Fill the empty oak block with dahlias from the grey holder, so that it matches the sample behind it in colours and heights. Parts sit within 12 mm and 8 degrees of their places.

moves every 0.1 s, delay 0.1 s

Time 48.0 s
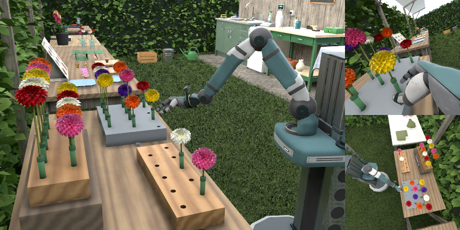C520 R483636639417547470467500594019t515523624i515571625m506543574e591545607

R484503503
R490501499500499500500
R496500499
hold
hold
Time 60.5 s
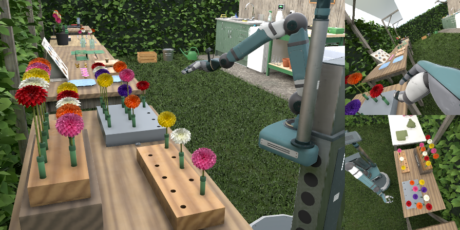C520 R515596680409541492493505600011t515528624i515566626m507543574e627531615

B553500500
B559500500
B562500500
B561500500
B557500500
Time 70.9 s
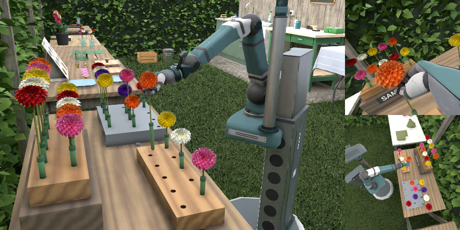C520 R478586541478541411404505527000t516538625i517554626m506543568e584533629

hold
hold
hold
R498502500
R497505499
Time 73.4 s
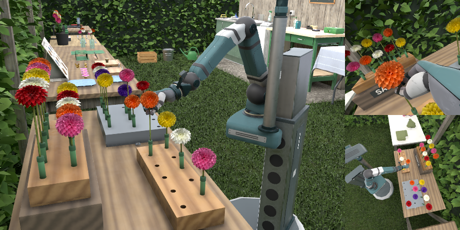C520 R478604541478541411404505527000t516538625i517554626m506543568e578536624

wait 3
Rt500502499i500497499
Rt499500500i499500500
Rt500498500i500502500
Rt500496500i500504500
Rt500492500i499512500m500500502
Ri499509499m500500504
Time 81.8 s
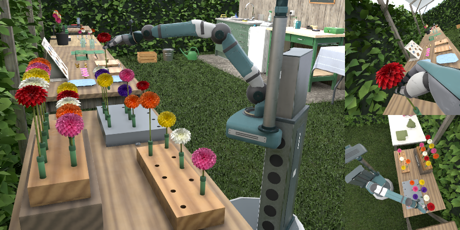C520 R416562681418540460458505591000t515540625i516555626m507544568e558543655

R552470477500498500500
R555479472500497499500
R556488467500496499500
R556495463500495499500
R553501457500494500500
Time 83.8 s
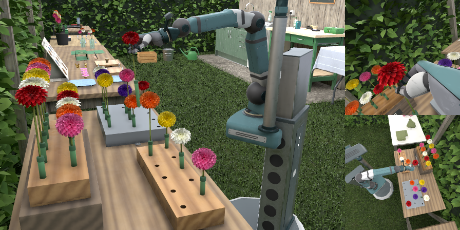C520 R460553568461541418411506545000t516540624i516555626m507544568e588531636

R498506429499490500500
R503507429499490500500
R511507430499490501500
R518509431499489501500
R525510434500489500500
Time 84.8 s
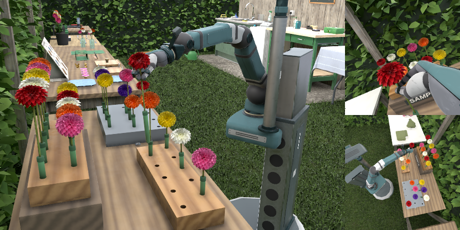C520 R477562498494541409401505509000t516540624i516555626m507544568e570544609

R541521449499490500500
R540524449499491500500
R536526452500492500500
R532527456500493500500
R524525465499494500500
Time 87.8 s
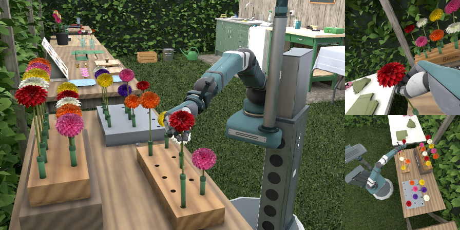C520 R505592456515541410401506486000t515540625i516555626m507544568e570563584

hold
hold
hold
R501508500
R501517501
R503522503
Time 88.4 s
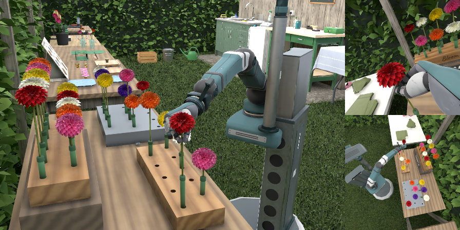C520 R505594456515540410401506486000t515540625i516555626m507544568e570563584

R505521506
R505516505
R503510502500500500500
R501505501
hold
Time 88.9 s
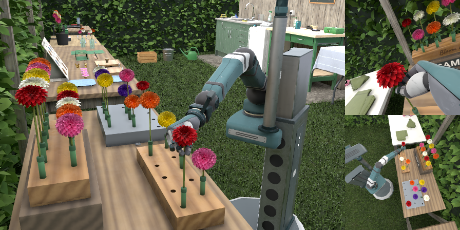C520 R507604457516540410401506485000t515540625i516555626m507544568e570563585

hold
R500500500
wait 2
Rt500502499i500497499
Rt501500500i500499500
Rt500498500i500502500
Rt500496500i499504500
Rt500491499i499509499m500500502
Rm500499503
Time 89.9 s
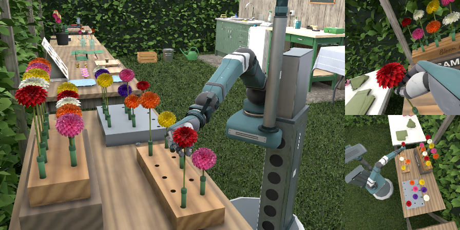C520 R507604458516540410401506485000t515538625i516556626m507544568e570563585

Rt500495500i500504500m500499504
Rt500499500m500499503
R500499503t500498500i500502500m500500502
R499497508m500500502
R498494518500501500500
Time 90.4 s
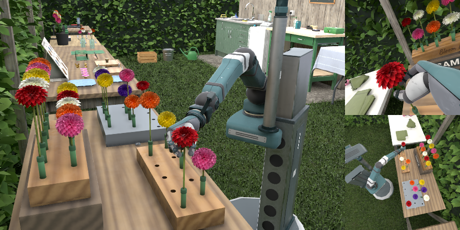C520 R507604458516540410401506485007t515530624i516563626m507543573e570562585

R498493530500502500500
R500492541500503500500
R502494549500504500500
R502496554500504500500
R503497556501504500500
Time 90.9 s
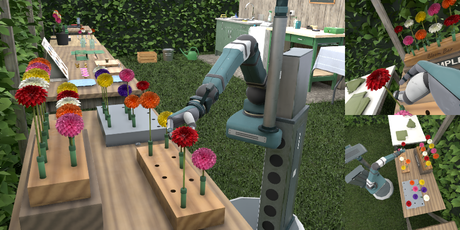C520 R506601476511540409401505490010t515529624i516565625m507543574e574550597

R503498556501505500500
R502499556500505500500
R499499556500506500500
R497499555501506500500
R496500555501507500500
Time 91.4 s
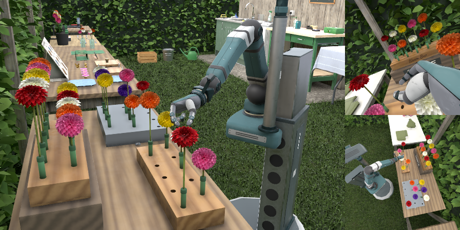C520 R507600506502540408400505500010t515529624i516565625m507543574e582537616

R494500556501508500500
R491500556500508500500
R489500555500509499500
R487500554501510499500
R485500554501510500500
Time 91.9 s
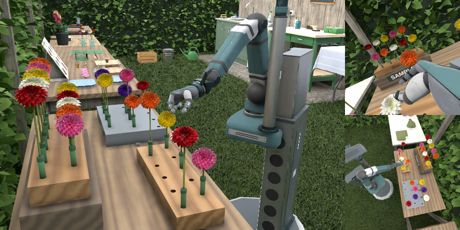C520 R503600536489540409401505514010t515529624i516565625m507543574e591531631

R483501554500511500500
R482501554500511500500
R481501554501512500500
R480501554501512500500
R479501553500512500500
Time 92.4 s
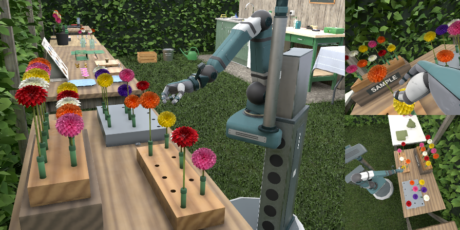C520 R495600565471540413406505533010t515529624i516565625m507543574e599529640

R478501553500513500500
R477502554500513500500
R477501554500513500500
R477501554501513500500
R477501554501513500500
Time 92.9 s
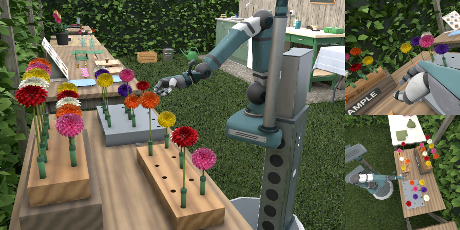C520 R484601593453540422416505554010t515529624i516565625m507543574e601529643

R477501554500513500500
R477501554500513500500
R477500554500512500500
R476500554500512500500
R475500554500512500500
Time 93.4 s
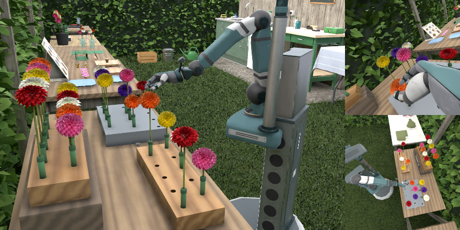C520 R472601621436540434430505571010t515529624i516565625m507543574e597529643

R474500553501511500500
R471500551501510500500
R468500549500510500500
R463500546500509500500
R458499541500507500500
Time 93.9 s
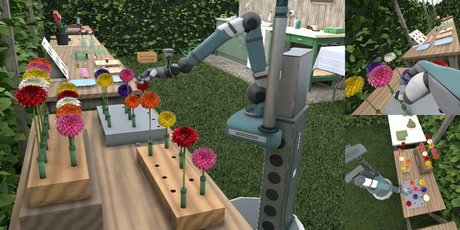C520 R459601644426541446443505582010t515529624i516565625m507543574e586531645

R453500534500505500500
R449501527500504500500
R447501521
R445502516
R449503509
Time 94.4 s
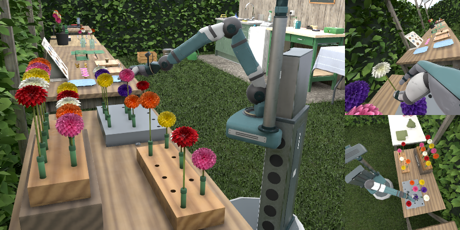C520 R432601663422541453451506587010t515529624i516565625m507543574e565539650

R456505502500499501500
R468505497
R479505495500499500500
R489503496500499500500
R496501498
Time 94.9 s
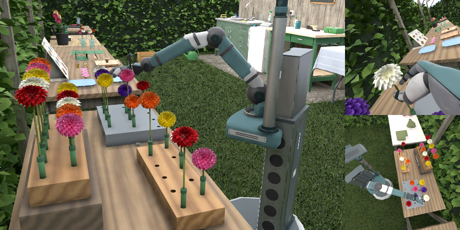C520 R412604663422541452450506586010t515529624i516565625m507543574e549550652

hold
hold
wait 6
R499500500
hold
hold
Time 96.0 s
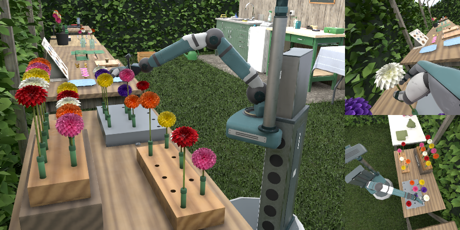C520 R411604663422541452450506586010t515529624i516565625m507543574e548551652

hold
R501500499
R500501498t500504499i500497499m500500499
R500500498t500505500i500496500m499500500
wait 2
Rt500503500i500496500
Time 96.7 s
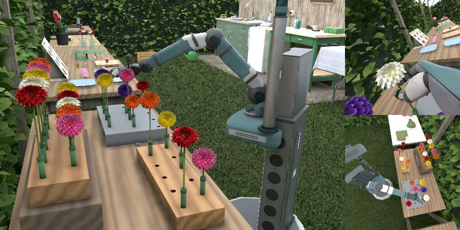C520 R411604662422541452449506586005t515533624i516562625m506543574e548551652

Rt500504500i500496500
Ri501496500
Rt500504500i501496500
Rt500504500i501496500
Rt500504500i500496500
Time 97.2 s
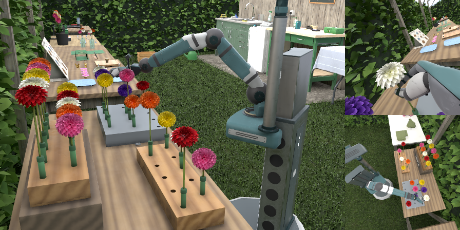C520 R411604662422541452449506586000t515537624i516557625m506543574e548551652

Rt500500499i500499500
Rt500503498i500496498m500500498
Rm501500497
Rt500505499i500496499
Rm500500497
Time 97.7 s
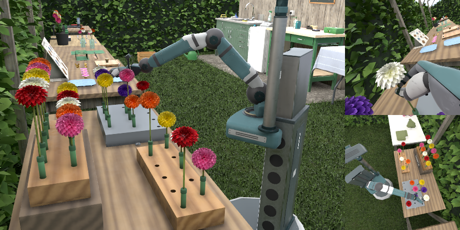C520 R411604662422541452449506586000t515538624i516555625m506543573e548551652

Rm500500497
hold
hold
R501496500
R502490499
R504480498
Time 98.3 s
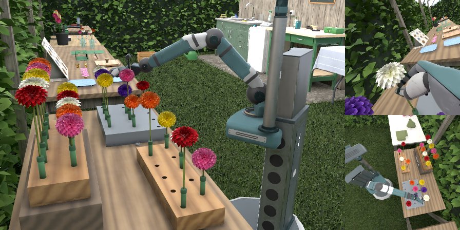C520 R411604662422541452449506586000t515539624i516555626m506543569e548550652

R505472497
R504465498500500500500
R502460499
R505454500
R509449500
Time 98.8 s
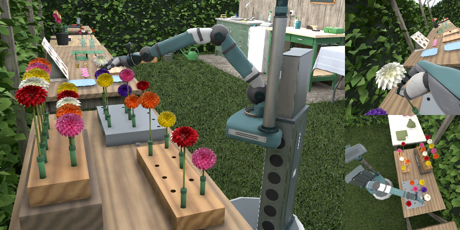C520 R412588661423541451449506586000t515539624i516555626m506543569e554546651

R513446499
R515447498
R516448497
R518448495
R519449493501499500500
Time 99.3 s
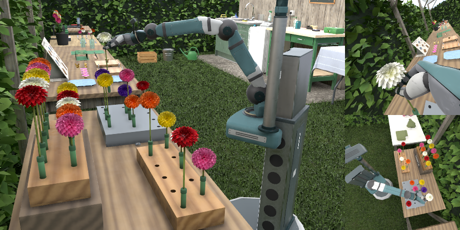C520 R419560660423541452449506586000t515539624i516555626m506543569e564540649

R520449491
R521451487500498500500
R522453483500498500500
R523457477500497500500
R524462471500495500500
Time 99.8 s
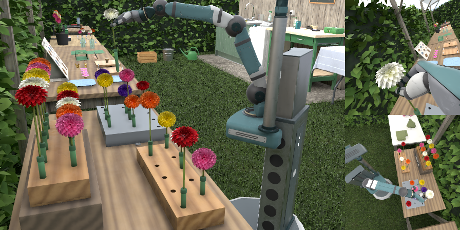C520 R431533654424541450447505585000t515539624i516555626m506543569e572535647

R524471463500494500500
R524478457500493500500
R523486452500492500500
R522492450500491500500
R521497449500490500500
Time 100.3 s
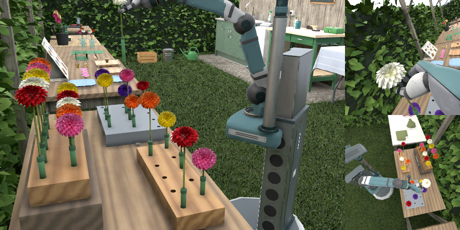C520 R444518634430541441437505578000t515539624i516555626m506543569e582532644

R520500448500490500500
R520502447499490500500
R519503447499490500500
R519503448500489500500
R519503447500489500500
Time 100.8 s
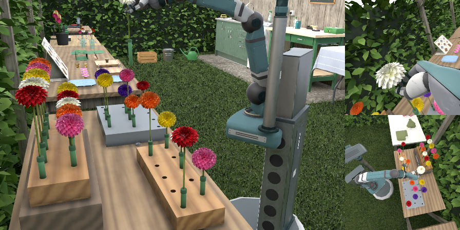C520 R455518607442540429425505565000t515539624i516555626m506543569e589530641

R519503447500489500500
R519503447500489500500
R519503448500489499500
R520502448500489499500
R520502447500489500500
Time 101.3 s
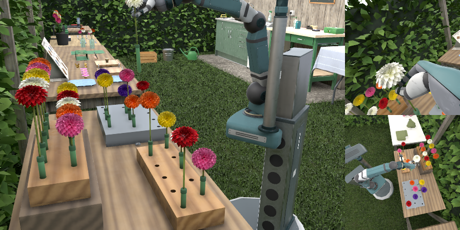C520 R465520579457541420413505550000t515539624i516555626m506543569e591530638

R521501447499489500500
R521501448499490500500
R521501448500490500500
R522500448500490500500
R522503449500490500500
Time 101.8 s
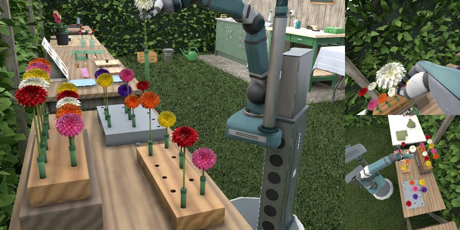C520 R476521551473541413405505532000t515539624i516555626m506543569e588531633

R522508452500491500500
R520516455499492500500t501503499i501495498m500500499
R517525458499492500500
R515533460500493500500
R513538462500494500500
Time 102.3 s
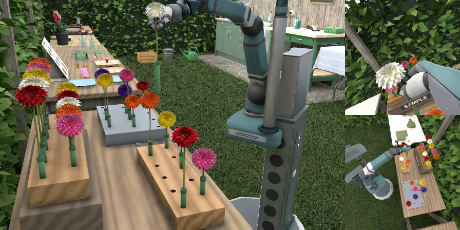C520 R486528526487541410402506516000t515538624i516554625m506543568e585533626

R512540463500494500500
R511540465500495500500
R510541466499495500500
R510542466499495500500
R509543466500495500500
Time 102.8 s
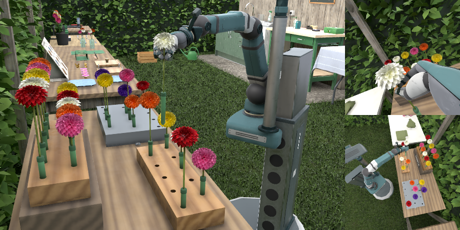C520 R492549506497541409400506506000t515538624i516554625m506543568e582536619

R509543467500495500500
R509543468500496500500
R508543469500496500500
R507542471500496500500
R506536476
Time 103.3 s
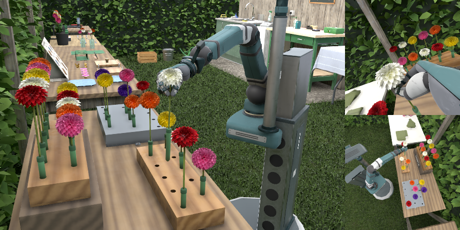C520 R497573488504541409400505498000t515538624i516554625m506543568e577542607

R505529482500498500500
R504520489
R502513494
R501506498499500500500
hold
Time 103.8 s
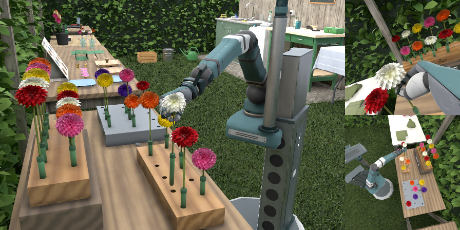C520 R499588479508541409400506494000t515538624i516554625m506543568e574548600

R500499501500500500500
hold
hold
hold
hold
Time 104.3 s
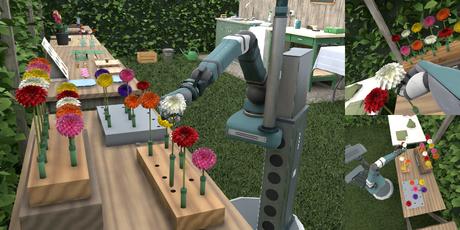C520 R499588479508541409400506494000t515538624i516554625m506543568e573548600

hold
R501499501
hold
hold
hold
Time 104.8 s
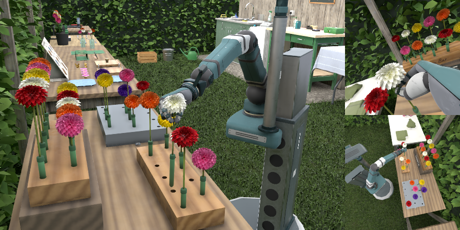C520 R499588479508540409400506494000t515538624i516554625m506543568e574548600

R500500500t502504499i500497499
hold
hold
R501502499
R502505497
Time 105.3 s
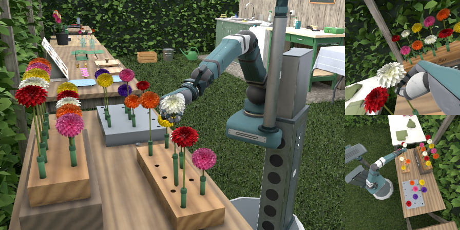C520 R499588479508541409400506494000t516538624i516554625m506543568e574548600

R503506497500499500500
R503506497
R502508498
R501510499
hold
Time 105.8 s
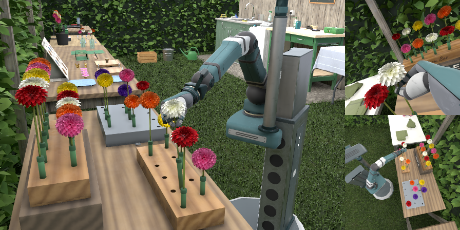C520 R500591477509540409400505493000t516538624i516554625m506543568e573549599

Rt499504499
R500500500t498503499
hold
Rt499502501i500498501m500500506
hold
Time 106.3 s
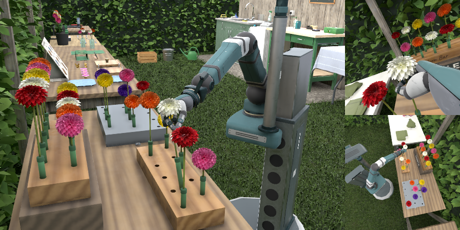C520 R501593477509541409400506493000t516541624i517553625m506543568e573549598

Rt499500500i500498500
Rt500506498i501493498m500501500
Rt500506498m500500498
Rm500500497
Rm500500497
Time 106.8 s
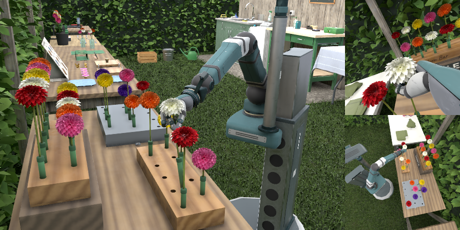C520 R501593477509541409400506493000t515540625i517551625m506544573e573549598

Ri501496499
Rt500505498i501497499
hold
hold
Rt500504499i500499500
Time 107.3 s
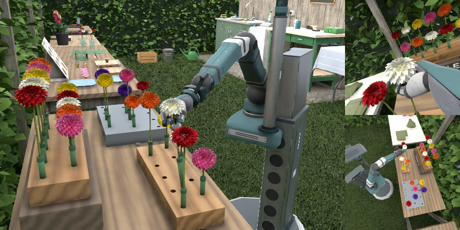C520 R501593477509540409400506493000t515540625i517550625m507544570e573549598

Rm500500501
Rm500500502
Rt500506498i501497499m500500501
Rm500500499
Rt500505498m500500498
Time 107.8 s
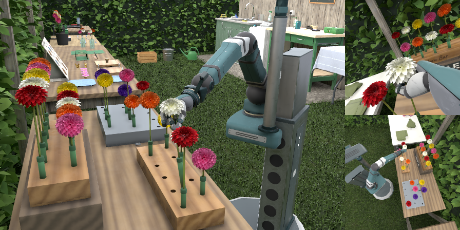C520 R501593477509541409400506493000t515540625i517551626m507544571e573549598

Rt500503499i500499500m500500499
Rm500500501
hold
Rt500505498i500498499m500500501
Rm500500499
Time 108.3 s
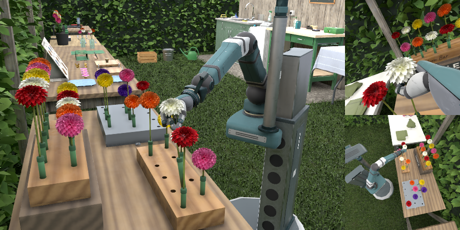C520 R501593477509540409400506493000t515540625i518551626m507544571e573549598

Rm500500498
R500499500t500503499i500501500m500500499
R500498500499500500500i500501500m500500501
R500495501497500501500
R501493501495501501500
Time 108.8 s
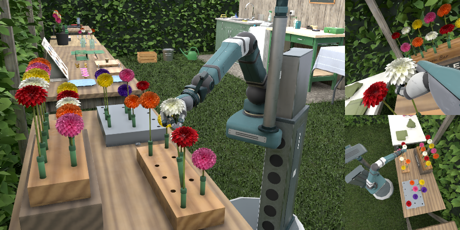C520 R500592477508539409400505493000t515539624i518550625m507544570e573549598

R501493501495501501500m500500501
R500493501495501501500
R500492500495501501500i500502500
R500491500494501501500
R501492500494501501500
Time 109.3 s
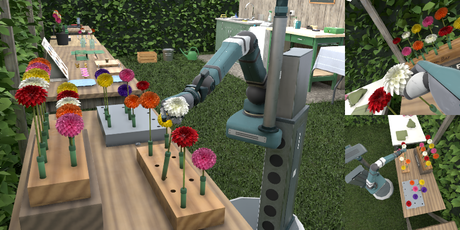C520 R501588477507531405400503494000t515539624i518550625m506544571e574548599

R501493501495500501500i500501500
R500493501495500501500t500505499
R500493500495500501500i499500500
R500495500
R500497500498500500500
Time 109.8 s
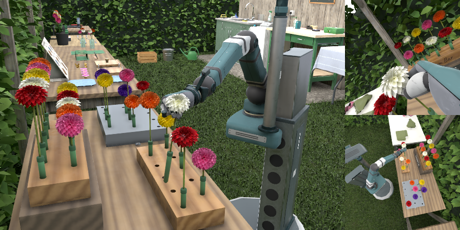C520 R501584477505522403400500495000t515539625i518550625m506544571e574548600

R500498501499500500500t501507499i501496499
Rm500500499
Rm500500498
hold
hold
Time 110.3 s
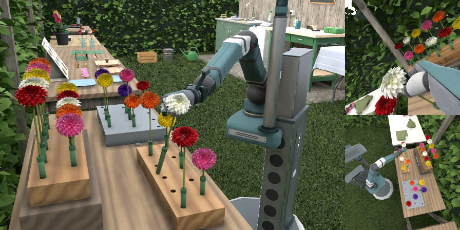C520 R501583477505521402400500495000t515541625i517551626m507544570e574548600

R500499500499500499500
R500499499m500500501
R500500498498500498500
R500500498496501496500
R499499498495501494500
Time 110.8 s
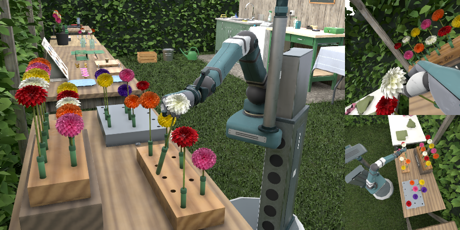C520 R500583477505518402400503495000t515541625i517551626m506544570e574548599

R499499498494501494500
R499499497494501494500
R499500497494501493500
R499500497494501493500
R499499497494501494500
